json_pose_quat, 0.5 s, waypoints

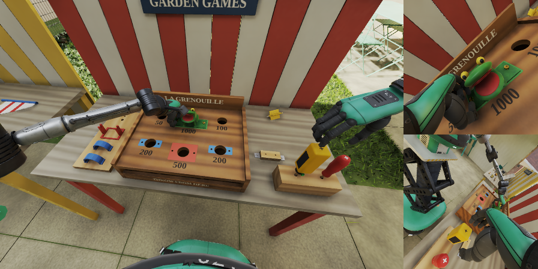R 405 -293 1022, -1 0 -100, -16 99 0, 64, tips 15 7 124, 21 86 125, 4 86 125, -12 88 122, -27 86 110. L 576 191 863, 8 0 -100, -99 14 -8, 8, tips 17 -30 106, 18 -63 108, 6 -44 71, -10 -41 63, -21 -40 57. Base. Head 8 45. Camera 117 11 1334, 64 10 -76, 14 -99 -1
{"right": {"position": [0.405, -0.293, 1.022], "rotation": [0.002, 0.081, -0.997, -0.002], "gripper": 0.064, "thumb": [0.015, 0.007, 0.124], "index": [0.021, 0.086, 0.125], "middle": [0.004, 0.086, 0.125], "ring": [-0.012, 0.088, 0.122], "little": [-0.027, 0.086, 0.110]}, "left": {"position": [0.576, 0.191, 0.863], "rotation": [0.027, -0.655, 0.754, -0.027], "gripper": 0.008, "thumb": [0.017, -0.030, 0.106], "index": [0.018, -0.063, 0.108], "middle": [0.006, -0.044, 0.071], "ring": [-0.010, -0.041, 0.063], "little": [-0.021, -0.040, 0.057]}, "base": [0.000, 0.000, 0.000], "head": [0.140, 0.778]}

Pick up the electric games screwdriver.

{"right": {"index": [0.021, 0.087, 0.125], "little": [-0.027, 0.089, 0.109]}, "left": {"position": [0.551, 0.241, 0.932], "rotation": [-0.033, -0.671, 0.735, -0.090], "gripper": 0.010, "thumb": [0.017, -0.029, 0.106], "index": [0.018, -0.065, 0.108], "middle": [0.006, -0.044, 0.074], "ring": [-0.010, -0.040, 0.066], "little": [-0.022, -0.040, 0.059]}, "head": [0.140, 0.776]}
